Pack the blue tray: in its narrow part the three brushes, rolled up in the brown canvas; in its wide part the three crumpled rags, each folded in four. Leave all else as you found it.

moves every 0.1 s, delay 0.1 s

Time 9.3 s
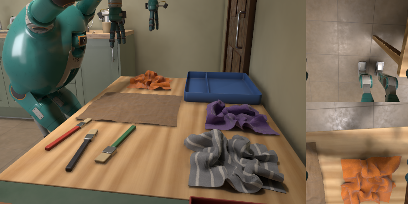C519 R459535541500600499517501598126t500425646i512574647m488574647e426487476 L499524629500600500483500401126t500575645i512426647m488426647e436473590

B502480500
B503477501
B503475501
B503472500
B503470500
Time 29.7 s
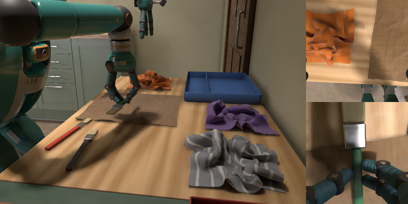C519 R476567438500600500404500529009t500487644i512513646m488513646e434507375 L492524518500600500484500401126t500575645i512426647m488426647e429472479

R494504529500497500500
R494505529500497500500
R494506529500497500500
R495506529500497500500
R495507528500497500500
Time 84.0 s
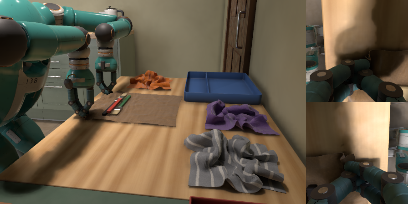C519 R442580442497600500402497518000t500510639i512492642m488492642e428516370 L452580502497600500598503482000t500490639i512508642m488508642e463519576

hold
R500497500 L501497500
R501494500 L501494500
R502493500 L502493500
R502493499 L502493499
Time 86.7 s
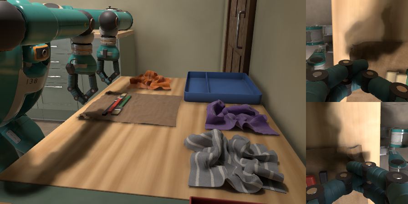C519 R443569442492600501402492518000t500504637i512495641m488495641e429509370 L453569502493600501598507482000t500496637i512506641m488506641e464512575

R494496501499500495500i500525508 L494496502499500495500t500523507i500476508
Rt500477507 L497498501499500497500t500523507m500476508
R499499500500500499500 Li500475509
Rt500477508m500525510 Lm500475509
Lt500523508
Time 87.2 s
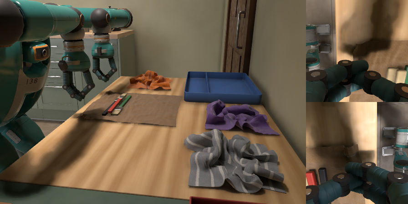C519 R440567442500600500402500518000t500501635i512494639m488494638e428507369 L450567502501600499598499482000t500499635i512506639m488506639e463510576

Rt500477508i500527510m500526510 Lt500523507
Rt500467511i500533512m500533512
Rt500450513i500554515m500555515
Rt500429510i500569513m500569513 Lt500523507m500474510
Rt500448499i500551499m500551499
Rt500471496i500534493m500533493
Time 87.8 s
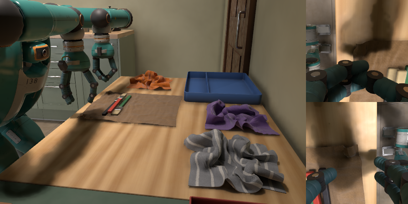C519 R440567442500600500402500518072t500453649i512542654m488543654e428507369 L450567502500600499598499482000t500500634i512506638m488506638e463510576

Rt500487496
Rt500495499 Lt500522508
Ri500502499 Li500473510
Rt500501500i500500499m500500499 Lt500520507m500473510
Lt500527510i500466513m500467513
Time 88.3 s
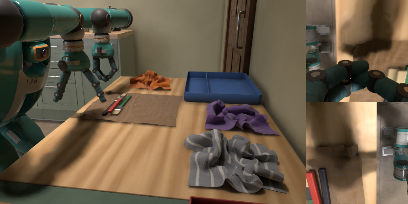C519 R440567442500600500402500518126t500422644i512575648m488575648e428507369 L450567502500600499598499482000t500501634i512506638m488506638e463510576

Rt500501500i500500499 Lt500544513i500451515m500451515
Lt500564512i500436515m500436515
Rt500501501 Lt500554501i500445498m500445498
Li500462492m500462492
Ri500499500m500499500 Lt500518496i500479494m500479494
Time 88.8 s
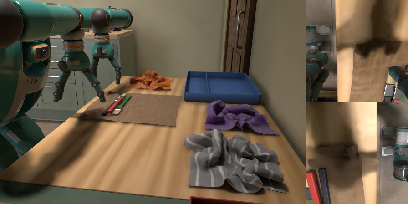C519 R440567442500600500402500518126t500423645i512575647m488575647e428507369 L450567502500600499598499482100t500561648i512444654m488444654e463510576

Lt500506498
Li500498499
Rt500503501i500499500m500499500 Lt500497500i500501500m500502500
R500502500t500507502i500496501m500495501 L500501500t500493503i500505502m500506502
R500503500t500503500i500498499m500497499 L499502500t500496501i500503500m500504500
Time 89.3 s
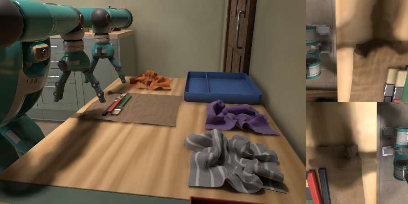C519 R440567442500600500402500518126t500425645i512573647m488573647e428507369 L450567502500600499598499482126t500577645i512425647m488425647e463510576

R499503501t500503499i500497499m500497499 L499503500t500496500i500504499m500503499
R499502501t500504501i500497501m500498501 L499503500
R499502500t500518503i500487503m500488503 Lt500497499i500501499m500501499
R500502500t500503500i500496500m500496500 L500502500t500496500i500503499m500503499
R500503500t500499498m500500498 L500503500t500496500i500504499
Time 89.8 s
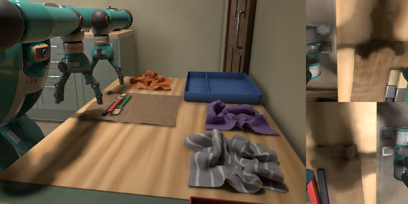C519 R440569443500600500402500518114t500435648i512566648m488566648e428508369 L450568502500600499598500482123t500570645i512431647m488431647e463511576

R499503500t500496498i500502498m500502498 L499503500t500496500i500504499m500504499
R499502500t500500499i500499499m500498499 L499502500t500497500i500505500m500504500
R499502500t500503499i500497499 L500502500t500497500i500505500m500505500
R500502500t500505499i500496499m500496499 L500502500i500506500m500505500
R500502500i500496500m500496500 L500502500t500494500i500505500m500505500
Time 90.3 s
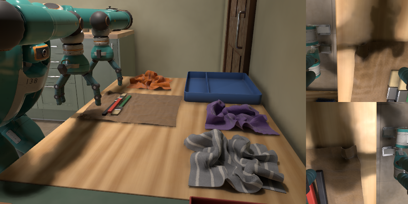C519 R440570443500600500402500518108t500437646i512562647m488562647e428509369 L450570502500600499598499482110t500564646i512438646m488437647e463512576

R500502500i500495500m500495500 L499502500t500497500i500505500m500505500
R499502500t500502500i500495500m500495500 L499502500t500494500i500506500m500505500
R499502500t500502500i500495500m500495500 L499502500t500498500m500505500
R499502500t500507500i500495500m500495500 L500502500t500494500i500506500m500505500
R500502500t500503500i500495500m500495500 L500502500t500498500m500505500
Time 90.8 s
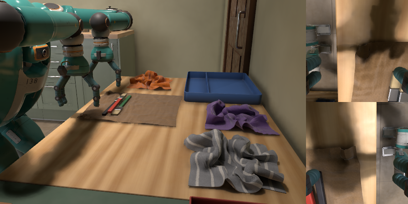C519 R440571443500600500402500518096t500442645i512555646m488555647e428510369 L449571502500600499598500482095t500558646i512446646m488445646e463512576

R500502500t500506500i500495500m500495500 Lt500494500i500506500m500505500
Rt500502500i500495500m500495500 L500502500t500497500m500505500
R499501500t500506500i500495500m500495500 Lt500493500i500505500m500505500
R499502500t500503500i500495500m500495500 L499502500t500497500m500505500
Rt500507500i500495500m500495500 Lt500494500i500505500m500505500
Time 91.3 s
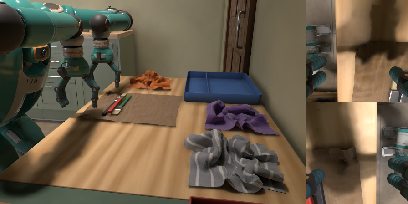C519 R439572443500600500402500518082t500449645i512548646m488548647e428510369 L449572502500600499598499482082t500551646i512453646m488452646e463513576

R500501500t500503500i500495500m500495500 Lt500498500m500505500
R500501500t500506500i500495500m500495500 L500501501t500494500i500505500m500505500
Rt500502500i500496500m500496500 Lt500500499i500502500m500502500
R500501500t500503500i500497500m500497500 L500501500t500490500i500509500m500509500
Rt500504500i500497500m500497500 Lt500497500i500502500m500503500
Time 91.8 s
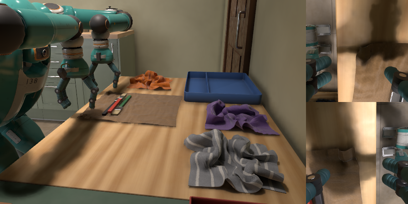C519 R439572443500600500402500518068t500456645i512541646m488541647e428511369 L449572502500600499598500482069t500545646i512459646m488458646e463513576

Rt500512499i500491499m500491499 Lt500496500i500503500m500503500
Rt500502500i500498500m500498500 Li500498500m500498500
Rt500509499i500493499m500492499 Lt500496500i500501500m500501500
R500501500t500499501i500501501m500501501 L500501500t500495500i500504500m500504500
Lt500498500i500502500m500502500
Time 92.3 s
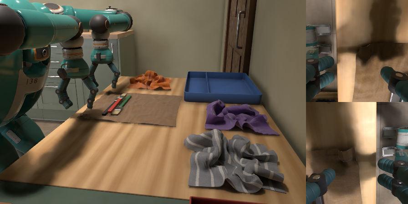C519 R439573443500600500402500518054t500463645i512535646m488534646e428511369 L449573502500600499598500482060t500540645i512462646m488462646e463514576

Lt500494500i500505500m500505500
Rt500501500i500499500m500499500 Lt500499500i500500501m500501500
Rt500506499i500496499m500496499 Lt500495500i500504500m500504500
R500501500t500504500i500496500m500496500 L499501500t500497500
Rt500506499i500495499m500495499 Lt500493499i500506499m500505499
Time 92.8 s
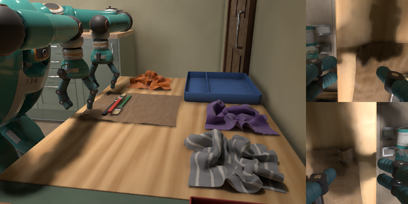C519 R439573443500600500402500518052t500465645i512534647m488534647e428511369 L449573502500600499598500482051t500534646i512466647m488466647e463514576

Rt500515497i500488498m500488498 L500501500t500499500i500502500m500502500
Rt500505499i500497499m500497499 Lt500501500
Rt500499501i500500501m500500501 Lt500499500i500502500m500502500
R499500500 Lt500496500i500503500
Lt500498500i500502500m500502500
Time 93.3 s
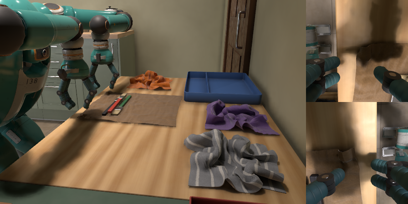C519 R439573443500600500402500518035t500474644i512527646m488527646e428511369 L449573502500600499598500482044t500531645i512470646m488470646e463514576

R500501500 Lt500494499i500505499m500505499
Rt500502500i500497500m500497500 Lt500498500i500503500m500503500
Rt500505499i500496499m500496499 L500501500t500496499i500503500m500503500
Rt500502500i500498500m500498500 Lt500501501i500500501m500501501
Rt500506499i500495499m500495499
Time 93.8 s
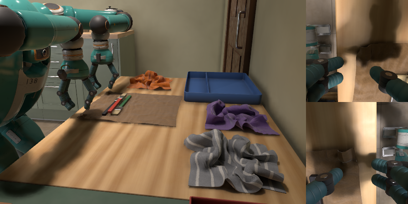C519 R439573443500600500402500518036t500473645i512526646m488526647e428511369 L449573502500600499598499482034t500525645i512475646m488474646e463514576

Rt500502500i500497500m500497500 Lt500499500i500502500m500503500
Rt500504499i500497499m500496499 Lt500495499i500504499
Rt500499501i500500501m500500501 Lt500498500i500502500m500502500
Rt500504499i500497499m500497499 Lt500494499i500505499m500504499
Rt500501501i500498501m500498501 Lt500498500i500502500m500503500
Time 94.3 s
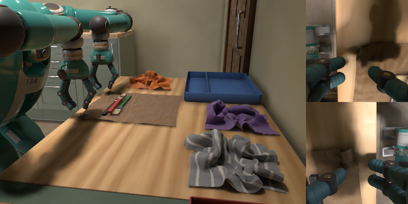C519 R439573443500600500402500518027t500478645i512522646m488522646e428511369 L449573502500600499598500482029t500523645i512477646m488477646e463514576

Rt500504499i500497499m500497499 Lt500496499i500503499m500504499
Rt500511497i500492498m500491498 Lt500490497i500508498m500509498
Rt500502500i500498500m500498500 Lt500499500i500501500m500501500
Rt500496501i500501501m500502501 Lt500504502i500499501m500498501
Rt500493502
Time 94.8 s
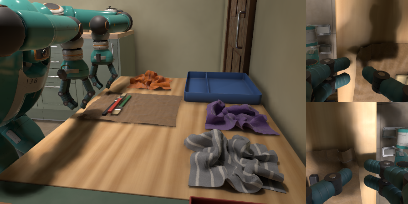C519 R439573443500600500402500518013t500486643i512517645m488516645e428511369 L449573502500600499598500482014t500515643i512483645m488484645e463514576

Ri500502501 Li500498501
Lt500501500
hold
hold
R501500501500508500500i500501500m500501500 L501500500500492500500i500499500m500499500
R502500501500516500500t500499500 L502500499500484500500t500501500m500498500
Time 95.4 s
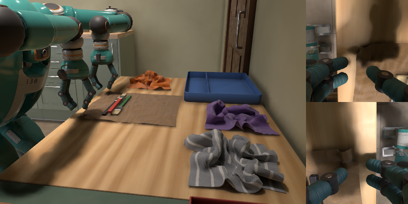C519 R439573443500600500402500519024t500479645i512520647m488520646e428511369 L449573502500600499599500483024t500521645i512480647m488481646e463514576

R503501501500519500500 L503500499500481500500
R503501501500519501500i500501500m500501500 L503500499500481500500t500501500i500499500
R503500501500519501500 L503501499500481500500
R503500500500519500500t500499500i500501500m500501500 L502501499500481500500t500501500i500499500
R502501500500520500500 L502501499500481500500
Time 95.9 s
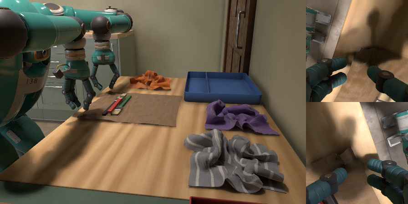C519 R441574443500600500414500552026t500478645i512521647m488521646e429512370 L450574502500600500598500518026t500522645i512479647m488479646e463515576

R502501501500520500500i500501500m500501500 L502500499500481500500t500501500i500499500m500499500
R503500501500519500500 L503500499500481500500
R503500501500518500500t500499500i500501500m500501500e502498501 L502501499500481500500t500501500i500499500m500499500
R502501500500519500500 L502501499500481500500e501499499
R502501500500519500500t500499500i500501500m500501500 L502501499500481500500t500501500i500499500m500499500
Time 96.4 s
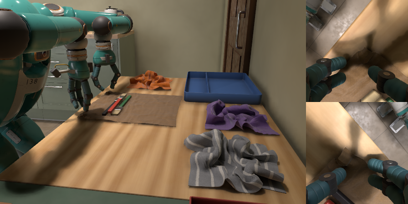C519 R442574444500600500438500578028t500477645i512522647m488522646e430513370 L451574501500600500586500552028t500523645i512478647m488478646e463516575

R502501500500519500500 L502501499500481500500
R501502501500519500500t500499500i500501500m500501500 L501502499500481500500t500501500i500499500m500499500
R501502501500519500500 L502501499499481500500
R501501500500519500500t500499500i500501500m500501500 L501501500499481500500t500501500i500499500m500499500
R501501500500519500500 L501502500500481500500
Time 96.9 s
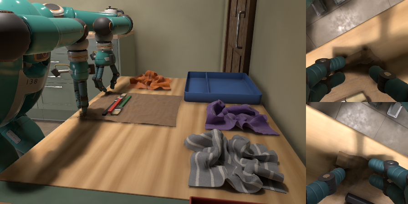C519 R443575444500600500469500595030t500476645i512523647m488523647e430514371 L453575501500600499562500578031t500525646i512477647m488477646e464517575

R501501500500519500500t500499500i500501500m500501500 L501502500500481500500t500501500i500499500m500499500
R501502501500519501500 L501502499500481500500
R501502501500519500500t500499500i500501500m500501500 L501501500500481500500t500501500i500499500m500499500
R501502500500519500500 L500502500500481500500
R500502500500517500500 L500502500500483500500
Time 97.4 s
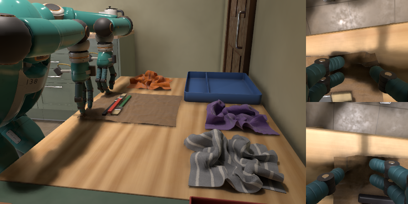C519 R443576444500600500505500600033t500474645i512524647m488524647e430515371 L453575501500600500531500595033t500526646i512476647m488476647e463518575

R500503500500511500500 L500503500500489500500
R500504500 L500504500
R500506500 L500506500
R500508500 L500507500
R500508500 L500508500
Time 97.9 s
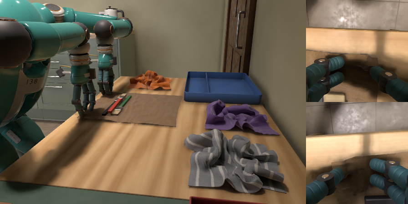C519 R443578444500600500518500598033t500474645i512525647m488525647e430517371 L453578501500600500518500598034t500526646i512475647m488475647e463520575

R500508500 L500508500
L500505500
hold
Ri500501500 L500502500i500499500
hold
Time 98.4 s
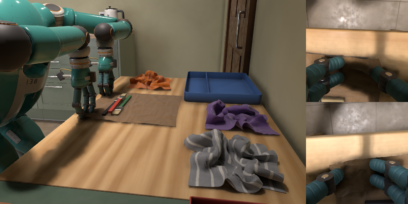C519 R443580444500600500518500598033t500474645i512524647m488525647e430519371 L453580500500600500518500598034t500526646i512476647m488475647e463522575

R500502500t500502500i500499500m500498500
R500502502t500506499i500495499m500495499 L500502498t500493498i500505499m500505499
R500502503t500514496i500489497m500489497 L499502496t500485495i500511497m500511497
R501502504t500524490i500481493m500481493 L499502496t500476490i500518494m500518494
R501502504t500527486i500477491m500478491 L500501497t500473486i500523491m500523491
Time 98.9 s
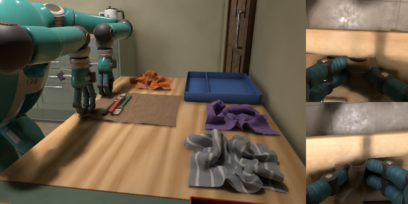C519 R443580445500600500518500598016t500484643i512518645m488517645e430519372 L453580499500600500518500598016t500516642i512482644m488482645e463522574

R501500504t500518491i500483494m500484494 L500500497t500481491i500518494m500518494
R500500503t500507498i500491498m500491498 L499500497t500491498i500510498m500510497
R500500502t500505500i500494499m500493499 L499500497t500494500i500507499m500508499
R500500502t500507498i500492498m500491498 L500500497
R500500503 L500500497t500495499
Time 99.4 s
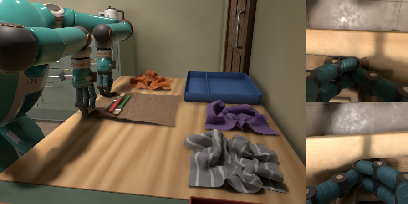C519 R444581446500600500518500598000t500496639i512507643m488508643e431520373 L452581498500600500518500598000t500503639i512492643m488492644e464523572

Rt500510496i500490496m500489496 Lt500496499i500508498m500508497
R500500502i500490496 L500500499
Rt500510496 L500500499t500496499m500508497
Rt500516491i500484493m500483492 Lt500489495i500513494m500513494
hold
R501501500t500519489i500482491m500481491 Lt500482490i500518491m500519491
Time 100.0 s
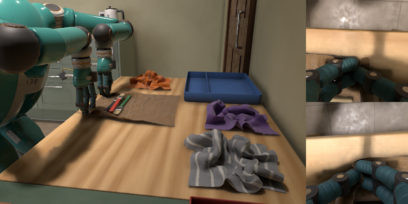C519 R444581448500600500518500598000t500496640i512506644m488508644e432520374 L452580497500600500518500598000t500503640i512493644m488492645e464523571

Rt500520488i500481490m500480490 Lt500481488i500520489m500520489
R500501500 Lt500481488m500521489
Rt500520487m500479489 L500501499t500481488i500520489
hold
hold
hold
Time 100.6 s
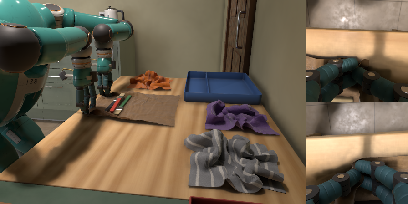C519 R444581448500600500518500598000t500496641i512506644m488507645e432520375 L452581497500600500518500598000t500502640i512493644m488494645e464523571

hold
hold
hold
hold
R500498500 L500498500
R501495500 L501495500
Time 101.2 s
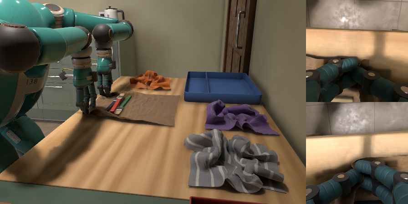C519 R444580448500600500518500598000t500496641i512506644m488507645e432520375 L452581497500600500518500598000t500502640i512493644m488494645e464523571

R502493500e501492499 L502493500t500481488
R502493499 L502492500i500521489
R502492499500500502500 L502491500500500501500
R503491500501500504500 L503491499500500503500
R506491500501500506500 L505491499501500506500e502491499
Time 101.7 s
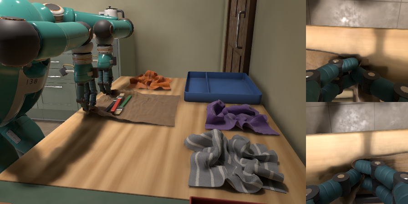C519 R445577447498600500518500598000t500496641i512506644m488507645e433517374 L453576497499600500518501598000t500502640i512493645m488494645e465521571

R507491499501500508500i500481490 L507491499502500509500
R507490499502500511500 L508490499502500511500
R507490499502500512500 L507490499502500512500
R505494499501500508500 L505494499501500508500
Rt500521487
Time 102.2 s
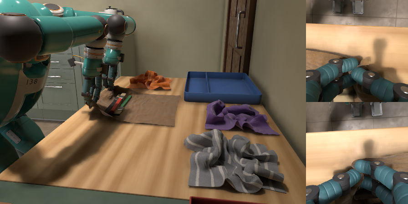C519 R448572447481598503518500598000t500496641i512505644m488507645e434515375 L456571496481598503518501598000t500502640i512493644m488494645e466518570

hold
hold
hold
R504498499501500503500 L504498500501500504500
R508495497501500507500 L508495501502500507500
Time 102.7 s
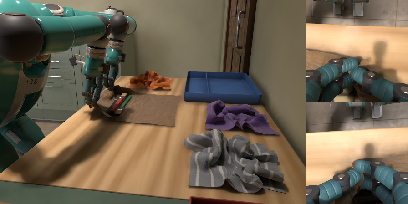C519 R448571447480598503518501598000t500496641i512506644m488507645e434515376 L457571496480598503518501598000t500502640i512493644m488494645e466518569

R510494496502500509500 L510494500502500509500
R510495497502500510500 L510495499501500510500
R510497497501500510500 L511496499501500510500
R511498497501500510500 L512497500502500510500
R512499497502500510500 L512498500502500510500
